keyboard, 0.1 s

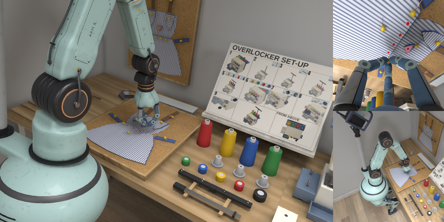R -21 611 981, 7 100 4, 52 -7 85, 5, tips 0 -10 146, 9 5 147, -10 5 147. Base. Camera 668, 5 49 87, 100 -9 0

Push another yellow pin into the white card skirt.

> x5
